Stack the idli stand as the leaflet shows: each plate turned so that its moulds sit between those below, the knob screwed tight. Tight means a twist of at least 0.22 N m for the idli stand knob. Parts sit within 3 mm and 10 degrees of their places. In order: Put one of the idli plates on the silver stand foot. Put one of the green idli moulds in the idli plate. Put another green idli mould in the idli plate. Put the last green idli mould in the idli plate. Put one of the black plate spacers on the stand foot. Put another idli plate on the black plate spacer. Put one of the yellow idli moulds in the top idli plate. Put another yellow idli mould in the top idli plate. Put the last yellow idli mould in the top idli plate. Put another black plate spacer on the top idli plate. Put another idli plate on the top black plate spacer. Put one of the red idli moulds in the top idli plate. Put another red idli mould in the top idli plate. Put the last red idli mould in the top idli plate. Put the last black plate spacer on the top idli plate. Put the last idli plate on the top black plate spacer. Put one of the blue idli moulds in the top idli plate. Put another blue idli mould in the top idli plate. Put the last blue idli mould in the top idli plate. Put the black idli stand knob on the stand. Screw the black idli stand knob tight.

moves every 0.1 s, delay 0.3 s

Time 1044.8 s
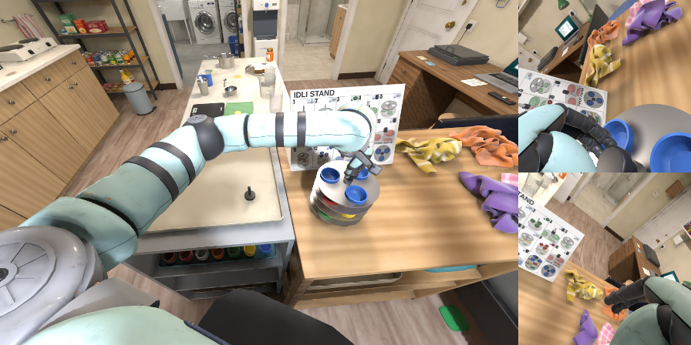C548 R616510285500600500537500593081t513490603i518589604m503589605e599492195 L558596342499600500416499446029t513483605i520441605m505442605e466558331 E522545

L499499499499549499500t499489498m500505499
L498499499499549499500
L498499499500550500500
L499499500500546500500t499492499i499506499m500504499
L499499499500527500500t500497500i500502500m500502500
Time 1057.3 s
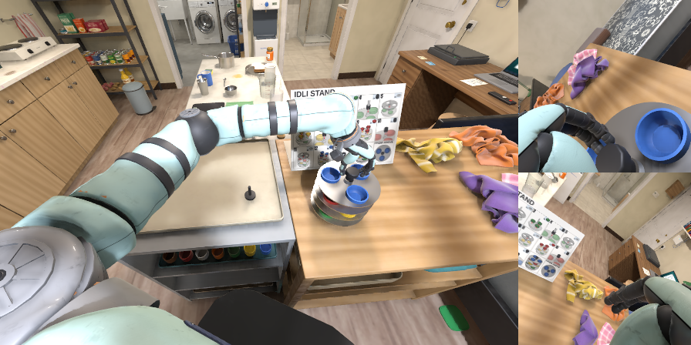C548 R616509285500600500537500593081t513490603i518589604m503589605e599492194 L558596341499600501401499488039t514487605i521434605m505434605e463556332 E522545

L499498500500446500500
L499498500501447500500
L499498500501448501500t500498500i500502500m500502500
L499497499501465501500t500495500i500505500m500505500
L498497499501487501500
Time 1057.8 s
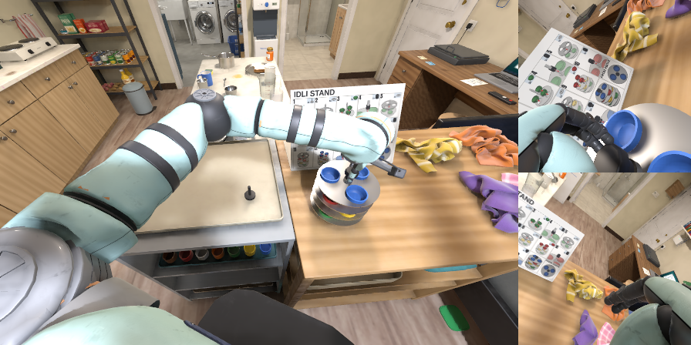C548 R616509285500600500537500593081t513490603i518589604m503589605e598492195 L558596341501600499458499409041t513487605i520434605m505434605e471545331 E522545

Lt500495500i500505500m500505500
Lt500499500i500501500m500501500
L498499499500501500500t500496499i500501499m500502499
L499499499500503500500t500490498i500504499m500504498
L499498499500519500500t501484496i499507499m500507498
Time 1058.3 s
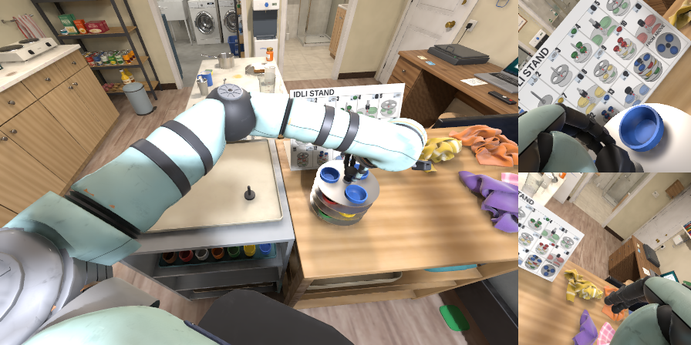C548 R615509285500600500537500593081t513490603i518589604m503589605e598492195 L558596341500600500497500400032t513483605i520439605m505438605e482541325 E522545

L499498499500539500500i499507499
L498498499500550500500t501485497i499508499m500508498e462515517
L498499500500553500500
L499499499499553499500m500508498
L499499499499553499500t500485496i499508498
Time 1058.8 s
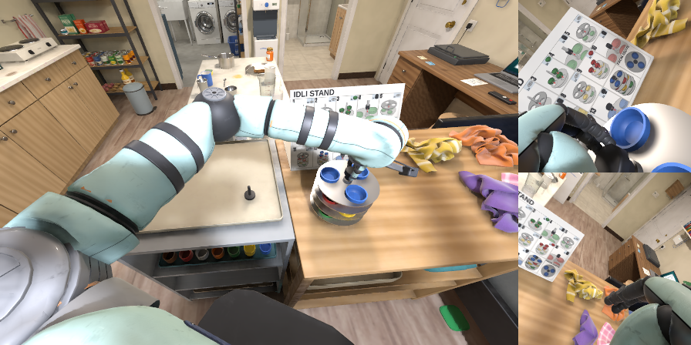C548 R615509285500600500537500593081t513490603i518589604m503589605e598492195 L558596341500600500458500409029t513481604i520439605m505439605e475544329 E522545

L499499499500553499500
L499498499500553499500
L499498500499553500500
L499498500499553500500
L500498499499553499500
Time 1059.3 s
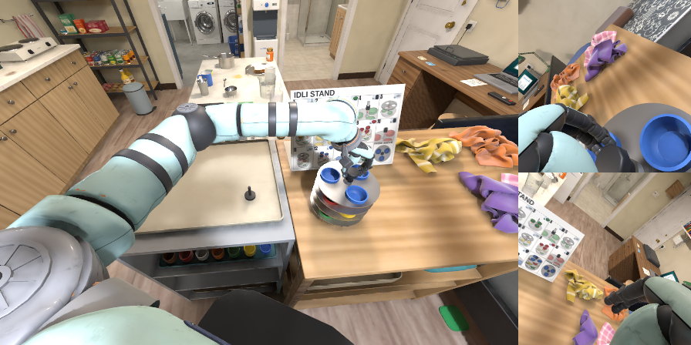C548 R616510285500600500537500593081t513490603i518589604m503589605e599492195 L558596341499600501401499488028t514481604i520440605m505440605e462553333 E522545

L500498499500552500500t498487497i499507499m500506498
L500498498500534500500t499494499i500503500m500502500
L499498498500512500500t499500500i500499500m500499500
Lt499501500m500498500
Lt499501500i500498500m500497500
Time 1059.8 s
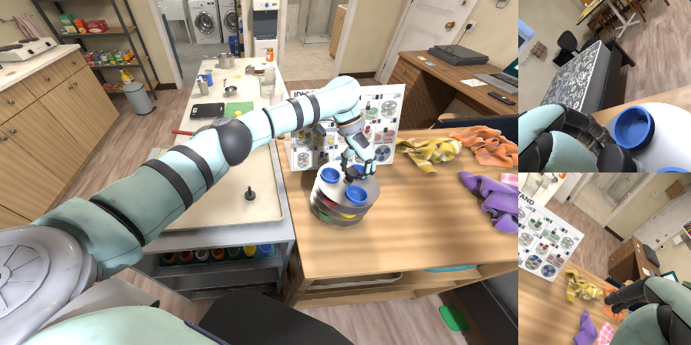C548 R616510285500600500537500593081t513490603i518589604m503589605e599492195 L558596342500600500433500575028t515481604i520440605m505440605e480556326 E522545

L499499498t499502500i500498500m500497500
Lt499505500i500495500m500496500
Lt498505500i500496500
L498498499m500497500
Lt498501500
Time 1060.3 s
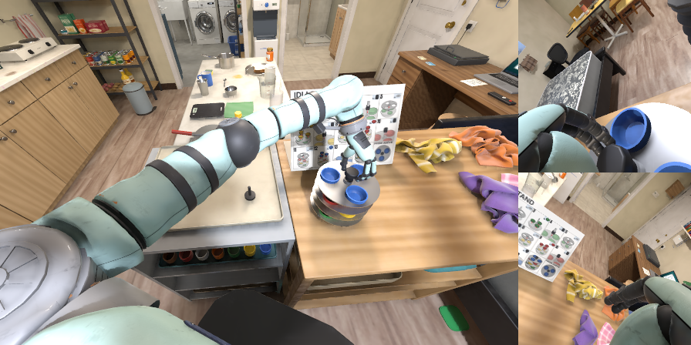C548 R616510285500600500537500593081t513490603i518589604m503589605e599492195 L558597341500600500437500578034t515484605i520437605m505437605e484555324 E522545

L497497499t499500500
hold
L497498499
hold
hold
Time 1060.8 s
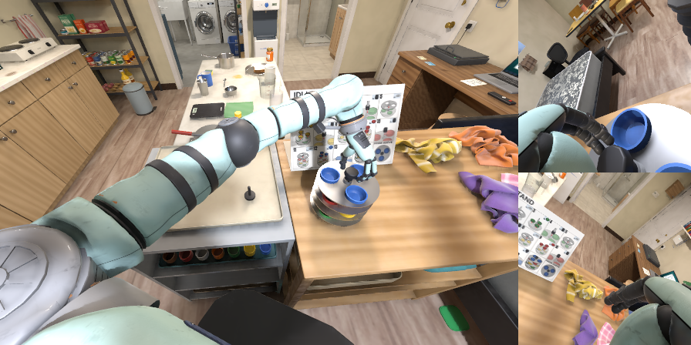C548 R615510285500600500537500593081t513490603i518589604m503589605e598492195 L558596341500600500437500577042t513488605i520434605m505434605e483555324 E522545

L499499499500477500500
L499499499500455500500
L496498499500448499500
L496498499500446499500
L498499498499446499500
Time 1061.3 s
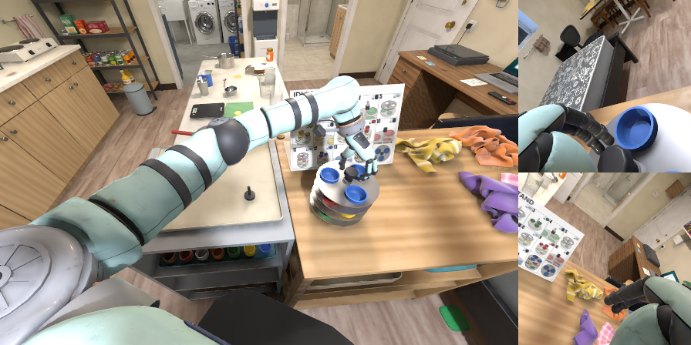C548 R615510285500600500537500593081t513490603i518589604m503589605e598492195 L558596342499600501420499560042t513488605i520434605m505434605e477557327 E522545

L500499498499447499500
L500499498500447499500
L500498499500447499500
L499498500500447499500
L498498499501446500500
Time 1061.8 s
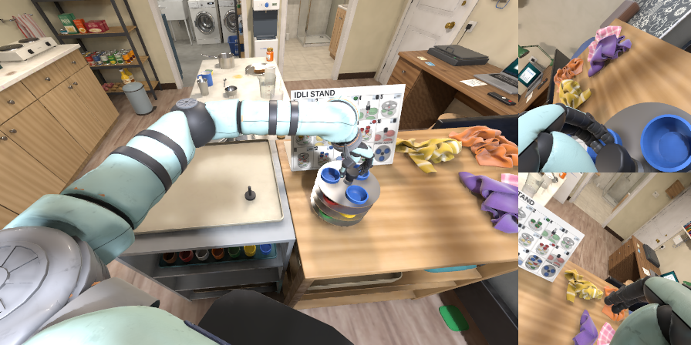C548 R616510285500600500537500593081t513490603i518589604m503589605e599492195 L558596341499600500407499464042t513488605i520434605m505434605e462551333 E522545

L498498499501446501500e543480481
L499498499501450501500t500497500i500503500m500503500
L499498499501470501500t500495500i500505500m500505500
L499499499500490501500t500495500
Lt500495500i500505500m500505500
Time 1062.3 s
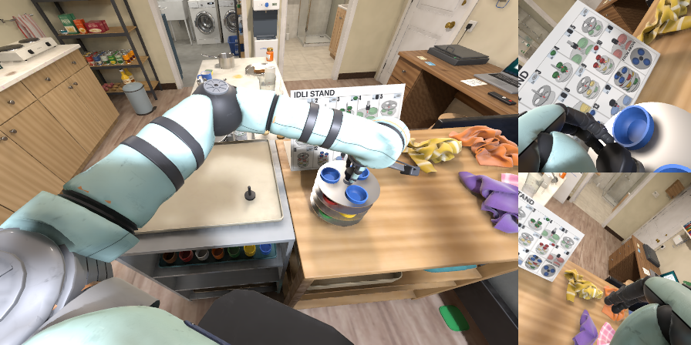C548 R616510285500600500537500593081t513490603i518589604m503589605e599492195 L558596341501600499482500402042t513488605i520434605m505434605e477540328 E522545

Lt500498500i500501500m500502500
L498499499500501500500t500496499i500502499
L499499499500505500500t500489498i499505499m500504499
L499499499500523500500t501484496i499508499m500506498
L499499499500543500500
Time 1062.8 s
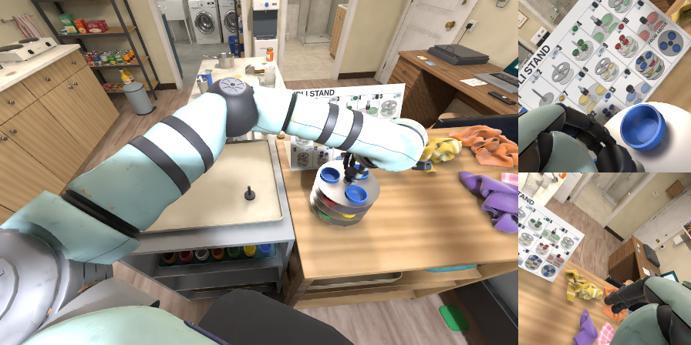C548 R615509285500600500537500593081t513490603i518589604m503589605e598492195 L558596341500600500499500400032t513483605i520439605m505439605e484538324 E522545

L498499499499552499500t501484496i499509498m500508497
L498499499499554499500i499509498
L498499499500554499500m500509498
L499498499500553499500
L499499499499553499500
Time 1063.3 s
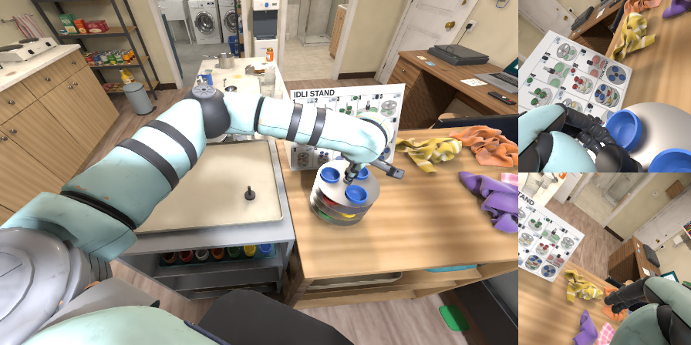C548 R615509285500600500537500593081t513490603i518589604m503589605e599492195 L558597341499600499438499421029t513481604i520439605m505439605e471543331 E522545

L499499499499553499500
L499498500500553499500
L499498499500554499500
L499499499500554499500
L500498499500550500500t500489498i499506499m500506498
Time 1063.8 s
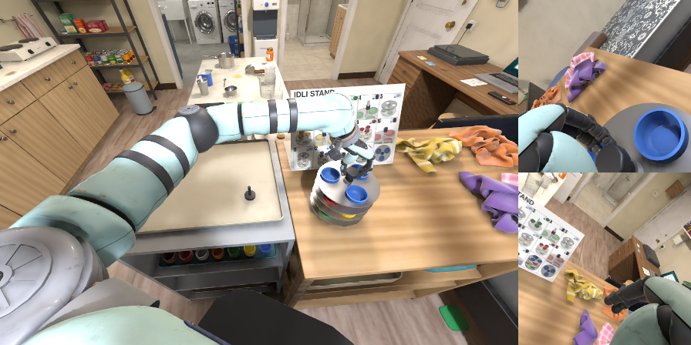C548 R616509285500600500537500593081t513490603i518589604m503589605e599492194 L558596341499600500401499511028t513481604i520440605m505440605e463554333 E522545

L499498498500530500500t499496500i500502500m500502500
L499498498500505500500t499500500i500499500m500499500
L498498499501478501500t499500500i500498500m500498500
L498499500501457501500t499500500i500497500m500497500
L497499499500449500500t500501499i500497500m500496500e454497519
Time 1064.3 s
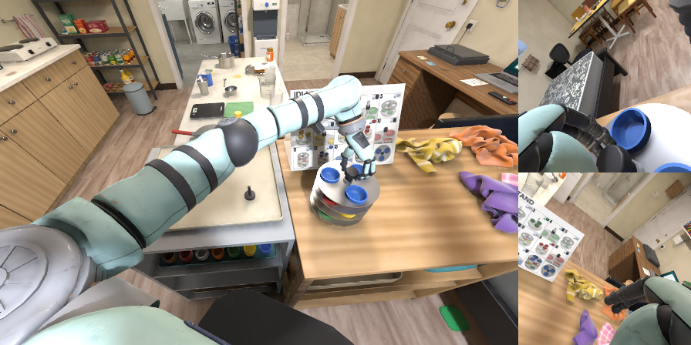C548 R616510285500600500537500593081t513490603i518589604m503589605e598492195 L558596341501600499436501577030t515483605i520440605m504440605e482555324 E522545

L497499498500446500500t500504500i500495500m500495500
L499499498500446500500
L500499498500447499500m501497500
L499498498500447499500i500499500
L499498499500447500500
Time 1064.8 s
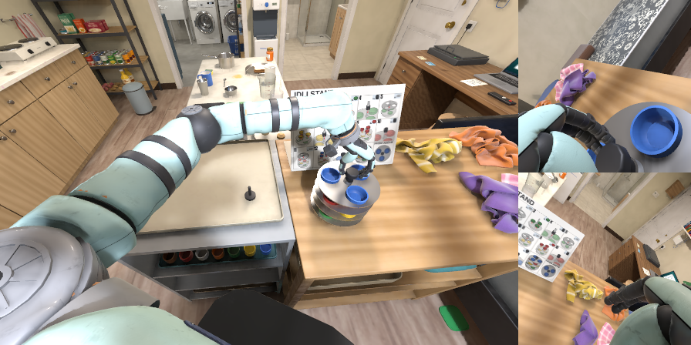C548 R616509285500600500537500593081t513490603i518589604m503589605e599492194 L558597341499600500400499503038t513486604i520435605m505435605e464554332 E522545

L499498500501447500500
L499497500501446500500
L499497500501446501500
L499498500501450502500t499496500i500503500m500503500
L499497499502470501500t499494500i500505500m500505500
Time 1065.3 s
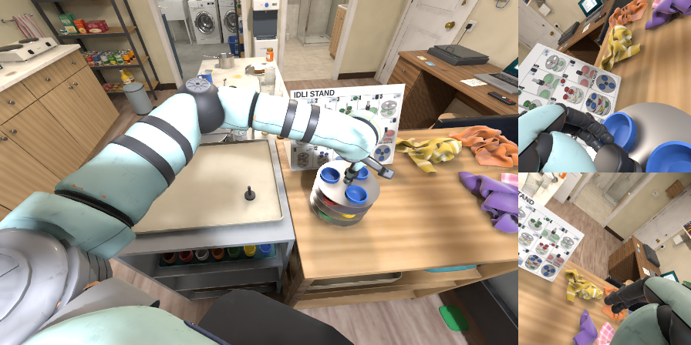C548 R616510285500600500537500593081t513490603i518589604m503589605e599492195 L558597341501600498445499417042t513488605i520434605m506433605e469541331 E522545

L498497499501490501500i500505500m500505500
Lt500495500i500505500m500505500
Li500501500m500501500
L498499499501501500500t501492498i499503499m500503499
L499499499501505500500t501486497i499506499m500506498
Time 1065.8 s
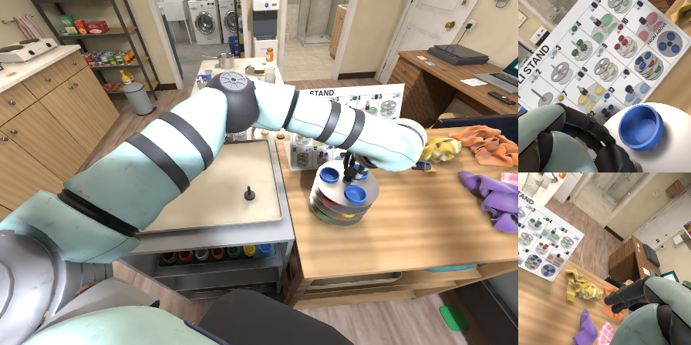C548 R615510285500600500537500593081t513490603i518589604m503589605e598492195 L557597341500600499499499400033t512483605i520438605m506437606e483535324 E522545

L499499499500523500500t501484496i499507499m499507498
L498499500500543500500t501484496i499509499m499509498
L498499500500552499500i499509498
L498499500499554499500
L499499499499554500500t500484496
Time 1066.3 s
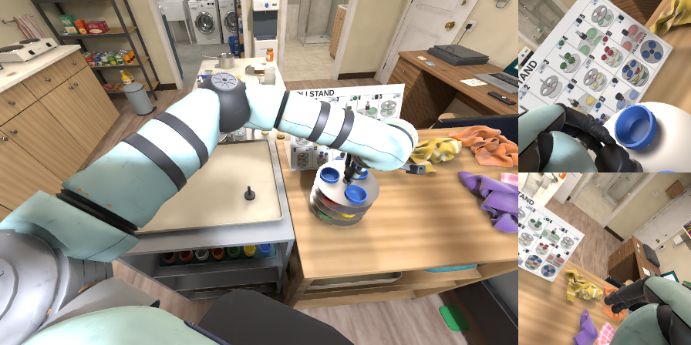C548 R615510285500600500537500593081t513490603i518589604m503589605e598492195 L558597341500600500475500403029t513480604i520439605m505438605e480536326 E522545

L499499499500554499500
L499498499500554499500
L499498500499553499500t500485496
L499498500499553499500t500486497m501507498
L499498499499553499500i499507499
